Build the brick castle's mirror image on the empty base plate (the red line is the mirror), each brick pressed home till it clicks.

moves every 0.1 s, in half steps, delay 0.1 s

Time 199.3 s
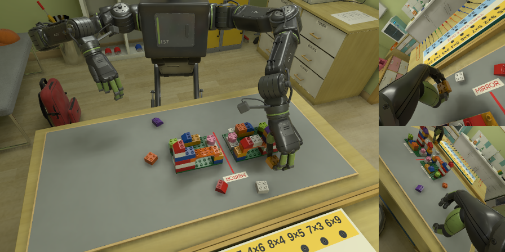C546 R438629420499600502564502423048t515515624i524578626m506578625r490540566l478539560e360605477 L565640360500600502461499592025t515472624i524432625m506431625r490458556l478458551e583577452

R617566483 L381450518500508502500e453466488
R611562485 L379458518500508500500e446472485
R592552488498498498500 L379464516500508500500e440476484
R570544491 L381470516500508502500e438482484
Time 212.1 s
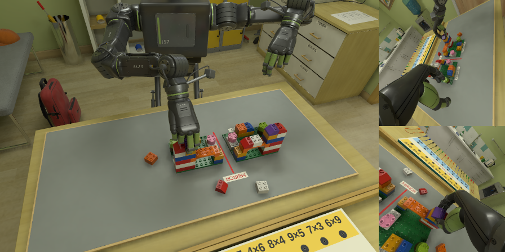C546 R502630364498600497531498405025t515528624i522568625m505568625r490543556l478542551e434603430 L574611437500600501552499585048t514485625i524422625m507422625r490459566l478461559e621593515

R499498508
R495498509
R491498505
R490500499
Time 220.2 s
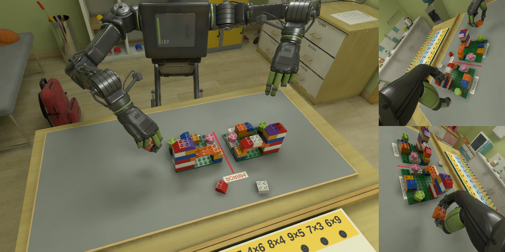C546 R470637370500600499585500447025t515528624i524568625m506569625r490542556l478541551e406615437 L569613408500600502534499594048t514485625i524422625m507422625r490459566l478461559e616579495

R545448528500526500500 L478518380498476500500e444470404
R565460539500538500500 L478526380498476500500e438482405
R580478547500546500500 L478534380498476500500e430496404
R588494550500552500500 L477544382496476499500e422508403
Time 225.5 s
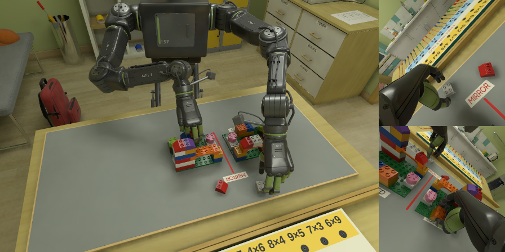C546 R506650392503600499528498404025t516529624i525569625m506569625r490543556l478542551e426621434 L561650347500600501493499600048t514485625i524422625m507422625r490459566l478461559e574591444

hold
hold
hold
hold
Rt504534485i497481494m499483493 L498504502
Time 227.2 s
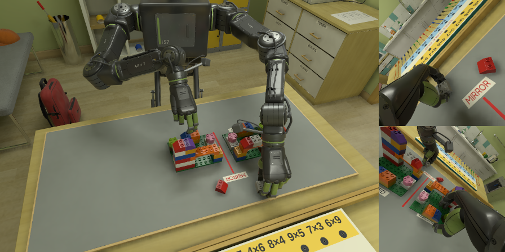C546 R502639394501600500530499405048t515515624i524578626m506578625r490542561l478539556e421616433 L561657347500600502493498600028t515474625i524431626m507431626r490459566l478461559e573595444

R388458540502488500500 Lt504463483i498521494m499519492r500500497
R384456541502486500500 L498492502r500500497l500500498
R384458541502486502500 L496486503i497521493m499520492l500500498
R384460539502486502500 L487474508r500500497l500499498
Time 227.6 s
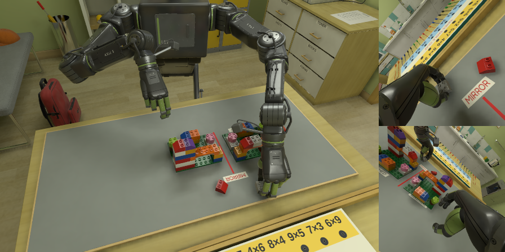C546 R479629401502600500538499408048t515515624i524578626m506578625r490540566l479539559e398613440 L561657347500600502493498600025t515471624i524431625m506431625r490460562l479461556e573595444

R384460539502486500500 L476462515500498500500
R386462541502486500500 L456450524498494500500m500519492r500499497l500499498
R386464541502488500500 L439444536498492500500e505446509
R386466541500488500500 L426442543500490500500e493438509
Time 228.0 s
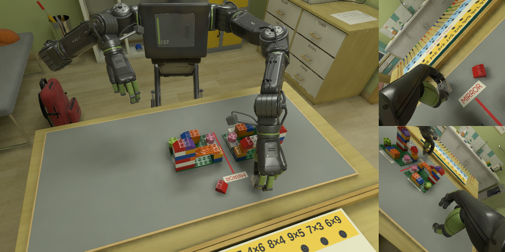C546 R453621410501600500548499412048t515515624i524578626m506578625r490540566l478539559e376610455 L557651349500600502492498600025t515472624i523431625m505432625r490460559l479460554e575589445

R386470539500486500500 L417442547500488502500r499499499l500499499e485442506
R390474538502486500500 L413450549500488502500e477450503
R399476535502488500500 L417460547500488500500e470458500
R415480529500490502500 L419478546500488500500r500499499l500500499e464466497
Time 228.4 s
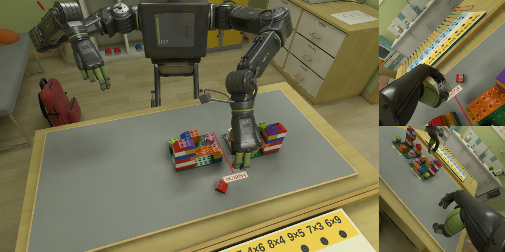C546 R425614420501600500557500418048t515515624i524578626m506578625r490540566l478539559e360605478 L537638359500600501482499598025t515472624i523431625m506431625r490458557l478459552e573575447

R436484524500492502500 L425494545500490502500
R462490515 L439506536502492502500
R481494508502498500500 L452512528502492502500
L469512518
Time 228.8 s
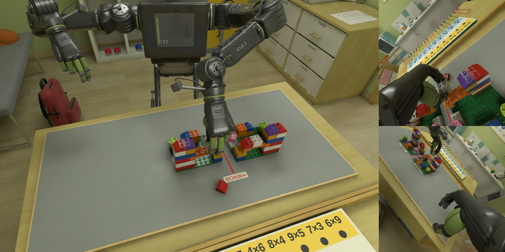C546 R410610424500600500562500421048t515515624i524578626m506578625r490540566l478539559e354598494 L522636368500600500475500597025t515472624i523431625m506431625r490457556l478458551e566570446

L487508510500498500500
L497502506
hold
L502498502
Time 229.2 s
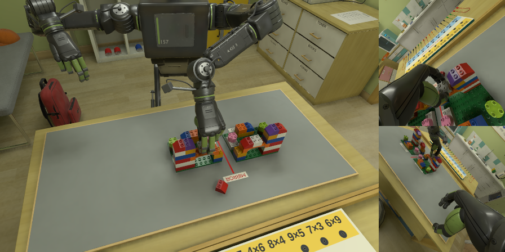C546 R409610425500600501562501422048t515515624i524578626m506578625r490540566l478539559e354598495 L516638371500600501471500596025t515472624i523431625m506431625r490457556l478459551e563570445

hold
hold
L502498502
L504498503
R504498503 L506498503
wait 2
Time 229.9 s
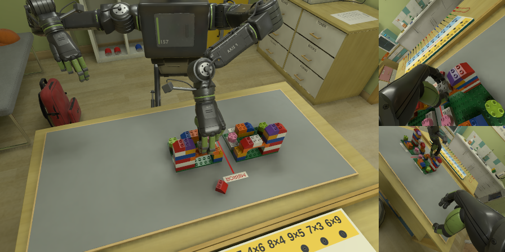C546 R409610425500600501562501422048t515515624i524578626m506578625r490540566l478539559e354598495 L517638371500600501472499596025t515472624i523431625m506431625r490457556l478459551e563570445

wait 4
L501500504
L503502506500500502500
L505506505499500504500
L503508504
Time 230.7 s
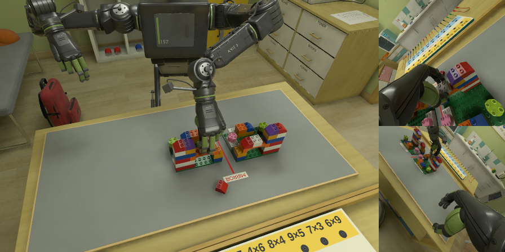C546 R409610425500600501562501422048t515515624i524578626m506578625r490540566l478539559e354598495 L517639371500600501472499596025t515472624i523431625m506431625r490457556l478459551e564570445

L502508502
L502506502
L502504500
L502500498
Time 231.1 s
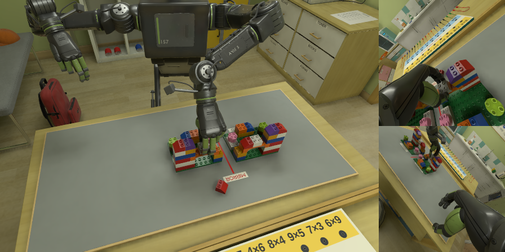C546 R409610425500600501562501422048t515515624i524578626m506578625r490540566l478539559e354598495 L517641372499600501472499596025t515472624i523431625m506431625r490457556l478459551e565572445

L500500498
L496500501
L495500505
L499500510e498492502
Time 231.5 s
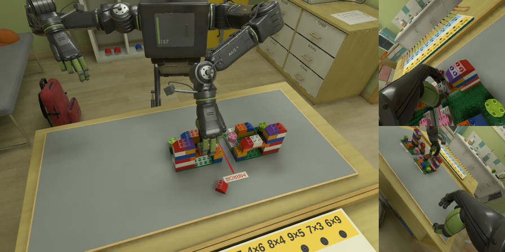C546 R409610425500600501562501422048t515515624i524578626m506578625r490540566l478539559e354598495 L517641371499600500471499596025t515472624i523431625m506431625r490457556l478459551e564572445

L503500508
L507500505
L508502503
L504506503500500500500t503463483m499518493
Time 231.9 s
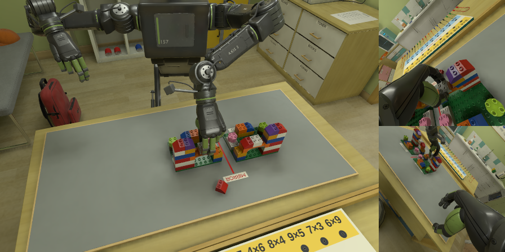C546 R409610425500600501562501422048t515515624i524578626m506578625r490540566l478539559e354598495 L517641372499600500472499596025t515472624i523431625m507431625r490457556l478459551e565571445

L500510502
L499514504
L501518504
L501522504
